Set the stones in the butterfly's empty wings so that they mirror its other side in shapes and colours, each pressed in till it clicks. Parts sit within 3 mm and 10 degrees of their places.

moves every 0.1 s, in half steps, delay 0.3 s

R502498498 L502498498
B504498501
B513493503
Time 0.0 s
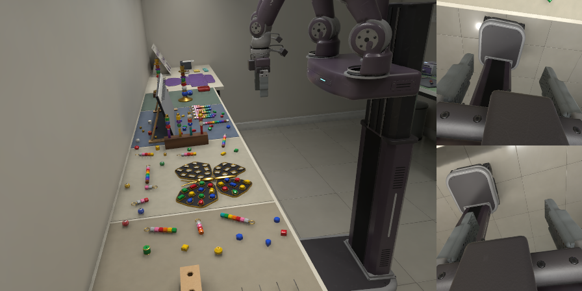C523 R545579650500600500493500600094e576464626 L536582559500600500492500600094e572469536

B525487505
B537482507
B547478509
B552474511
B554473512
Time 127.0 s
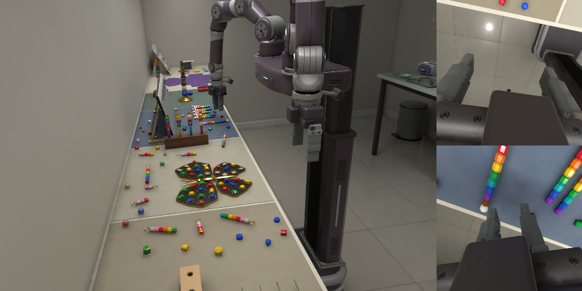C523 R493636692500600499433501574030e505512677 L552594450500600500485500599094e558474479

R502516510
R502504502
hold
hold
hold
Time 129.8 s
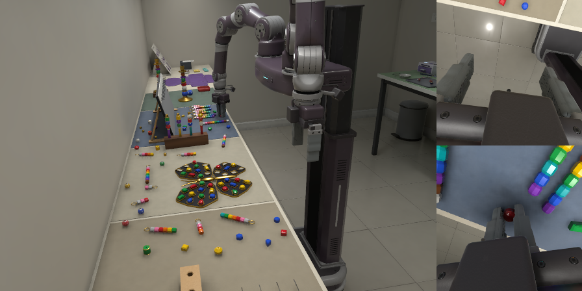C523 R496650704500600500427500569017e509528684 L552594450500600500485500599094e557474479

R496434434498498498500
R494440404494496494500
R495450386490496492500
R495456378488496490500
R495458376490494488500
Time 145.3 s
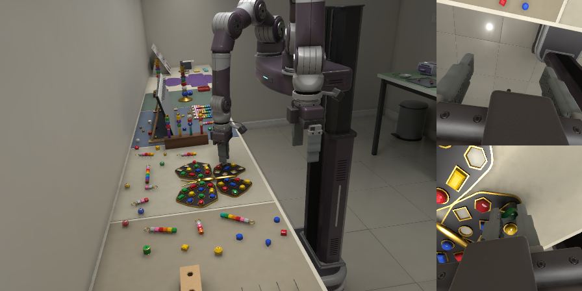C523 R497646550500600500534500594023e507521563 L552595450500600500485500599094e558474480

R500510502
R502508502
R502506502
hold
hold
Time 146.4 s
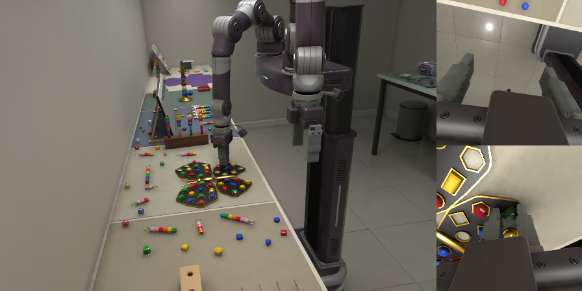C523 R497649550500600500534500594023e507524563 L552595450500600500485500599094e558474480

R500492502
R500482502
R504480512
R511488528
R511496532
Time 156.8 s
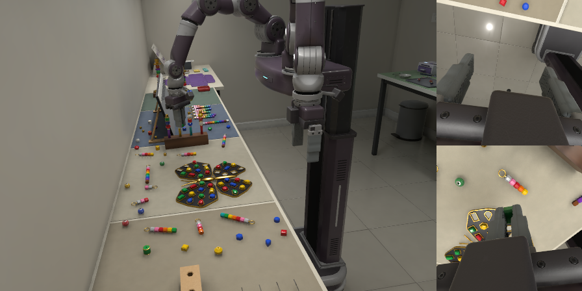C523 R454618573501600502560498580011e489501591 L551595449500600500485500599094e558474480

R500570412
R500562426498496502500
R501552448
R503542474
R502528492
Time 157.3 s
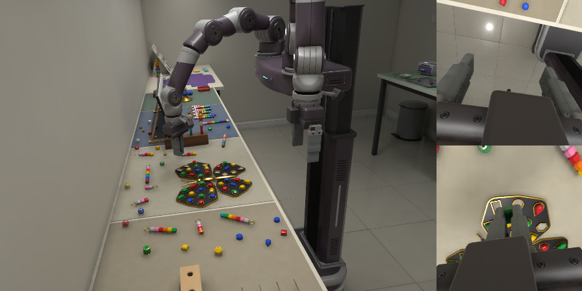C523 R453638548501600501555498583011e490526576 L552595449500600500485500599094e558474480

R502512500
hold
hold
hold
hold
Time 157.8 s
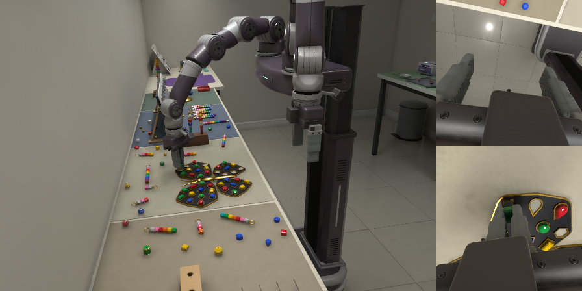C523 R453646543500600500555500584011e492539573 L552595450500600500485500599094e558474480

hold
R502498504
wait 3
R500504502
R500510502
R500512502
R500510500
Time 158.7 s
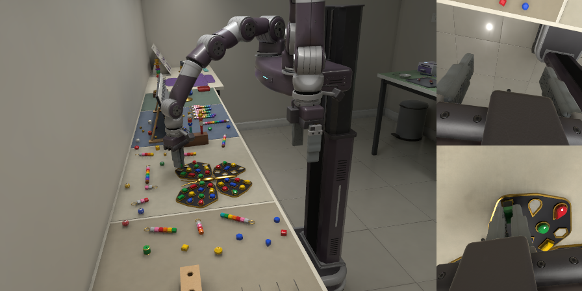C523 R453646543500600501555500584011e492539573 L552595450500600500485500599094e558474480

R502508502
R502506502
hold
hold
R502500502
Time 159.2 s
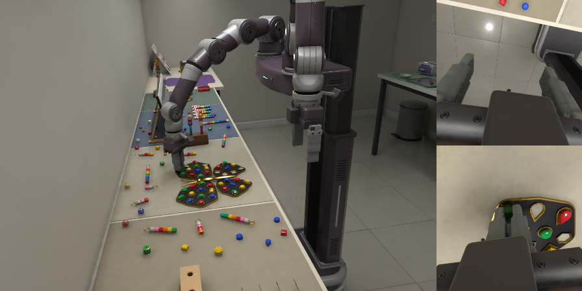C523 R452649543500600501555499584011e492543573 L551595450500600500485500599094e558474480

hold
R502500502500500500510
R502500502500500500506
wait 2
R502496502
R502486502
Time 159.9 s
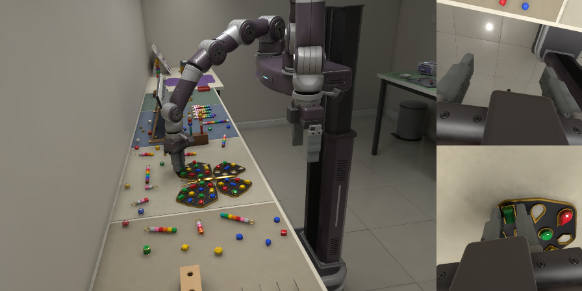C523 R452649543500600501555500584017e492544573 L552595450500600500485500599094e558474480

R502476504
R508480512
R515492522
R514500518
R506506510
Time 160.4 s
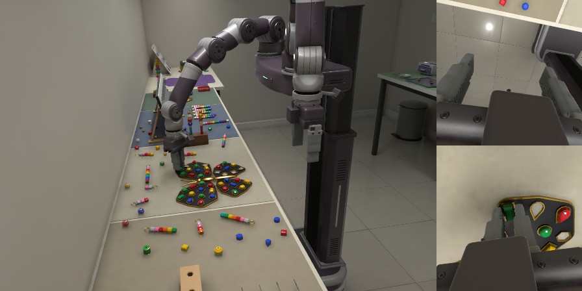C523 R452647543500600500555500584017e492541573 L551595450500600500485500599094e558474480

R502520504
R500528502
R502530504500500500500
R502526504
R502514504
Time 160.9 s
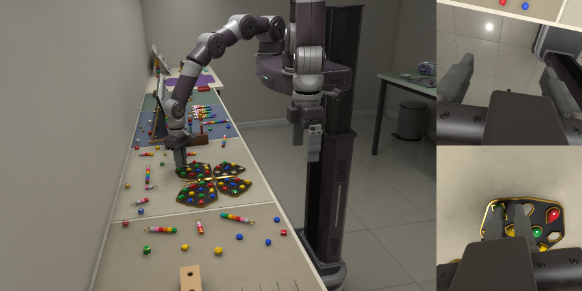C523 R454647546500600500555500584016e491538574 L552594450500600500485500599094e558474480

R502502504
R502500504
hold
R500500502
hold
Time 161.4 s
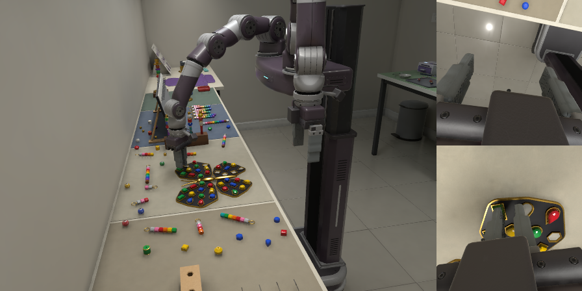C523 R455647546499600500555500584017e491538574 L552595449500600500485500599094e558475480

hold
R500480504500500500519
R500456510
R497436538
R496424570502500502500
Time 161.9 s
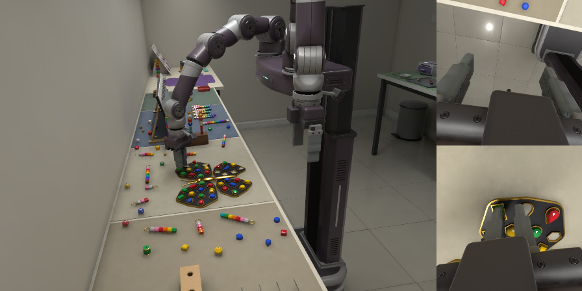C523 R455647546500600500555500584017e491538574 L552595450500600500485500599094e558474480

R494418590502502502500
R492418600502502502500
R491418604504502502500
R491418604504502502500
R491420604504502502500
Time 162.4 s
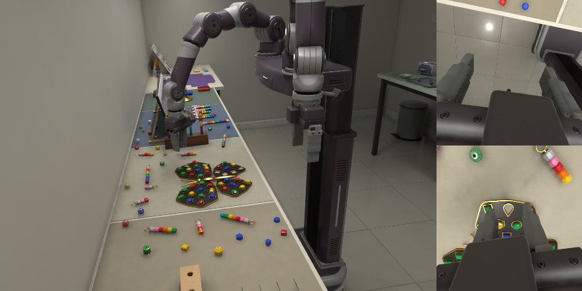C523 R453631559498600500555501584036e489517581 L552595450500600500485500599094e558474480

R491422606504502502500
R491436612502504498500
R491454620498504494500
R491476626498504494500
R491494628498502494500
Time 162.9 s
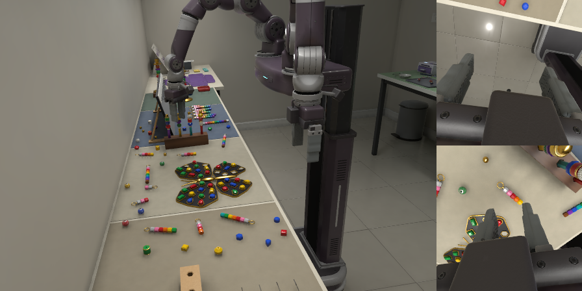C523 R451609586495600502556501583036e490494598 L552595450500600500485500599094e558474480

R491504630500502496500
R491510630500504498500
R491516630502504500500
R491520630502504500500
R489522630502504502500
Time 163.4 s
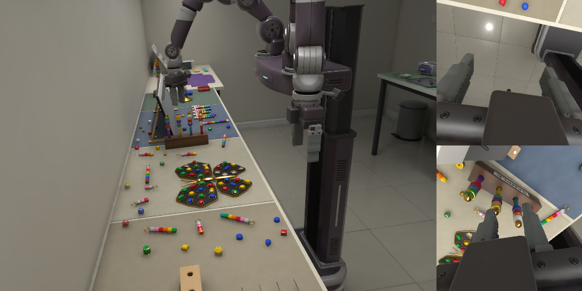C523 R449604619500600500559500581036e488490620 L551595450500600500485500599094e558474480

R489522630502504502500
R491522630
R491524630502502502500
R489528628506504506500
R487536628512504512500
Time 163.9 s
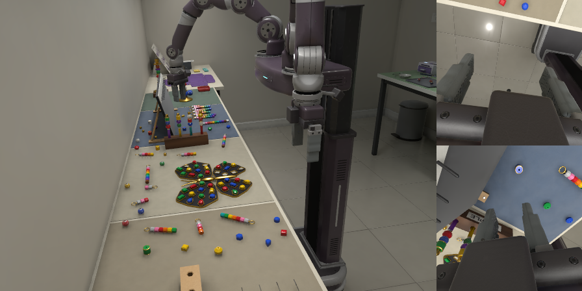C523 R446609653500600499562501579036e486497641 L551595450500600500485500599094e558474480

R487548624516502518500
R487560618519502520500
R487568614519502520500
R487570606518502518500e509584548
R492564592512502512500e509584542 Le500500504
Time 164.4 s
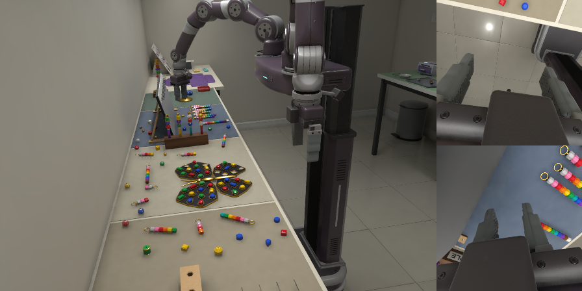C523 R443619686492600505564501577036e488511659 L551594450500600500485500599094e558474480

R494554574 Le498500496
R497544546
R499532522
R500518508502500502500
hold
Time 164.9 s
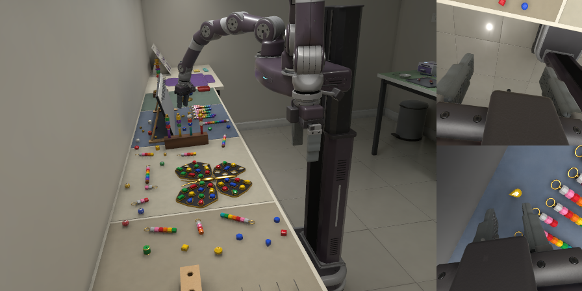C523 R440636712481597516565500576036e490533671 L551594450500600500485500599094e558474480

hold
hold
hold
hold
R502498498
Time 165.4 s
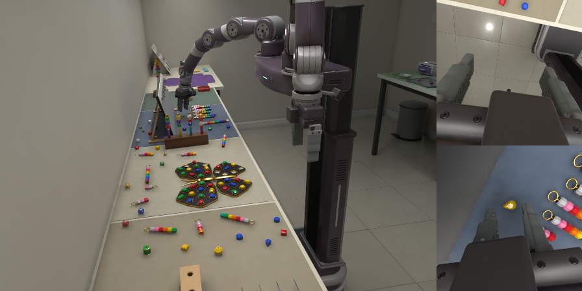C523 R439641715481597517565500576036e491540671 L551594450500600500485500599094e557474480

R502498496
hold
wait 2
R502514500
R504530500500502500500
R504536498
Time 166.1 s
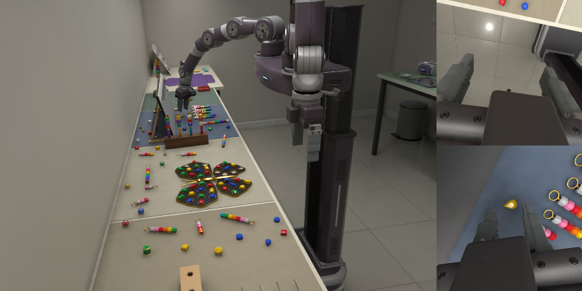C523 R439641715481597517565500576036e491540671 L551594450500600500485500599094e557474480

R502534500
R502524500
R502512500
R502504498
hold
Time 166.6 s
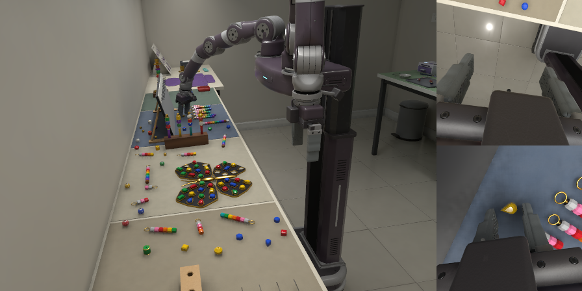C523 R440649714481597517566500575036e492549670 L551594450500600500485500599094e557474480

hold
hold
R500498500500500502484
hold
R502498500
hold
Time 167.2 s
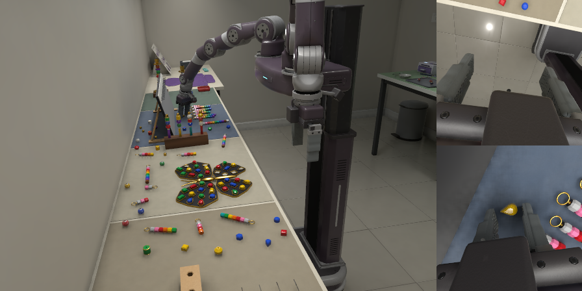C523 R440650714481597517566500575036e493551670 L551594450500600500485500599094e557474480

R502486500
R502468500
R508448484496500494500
R523436453488502486500
R538434421483502480500
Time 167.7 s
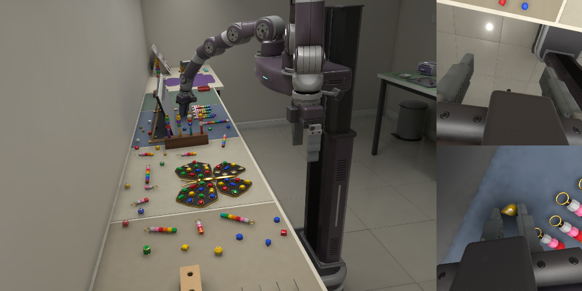C523 R439648714480596517566500575023e492550670 L551594450500600500485500599094e557474480

R551442399477502473500
R553448389479504475500
R551452389486504486500
R549452391494504494500
R549452391496504496500
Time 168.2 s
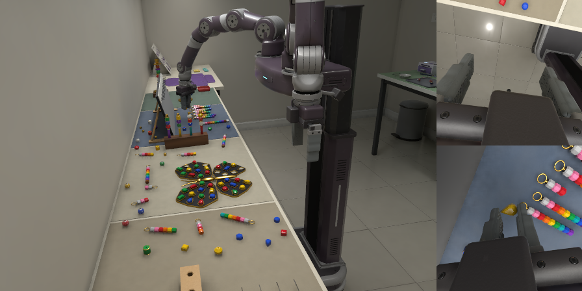C523 R448633697495600504567500574023e489527668 L551594450500600500485500599094e557474480

R549452389498504498500
R549452391498506496500
R551452391496506494500
R551454391494504490500
R551454391494504486500
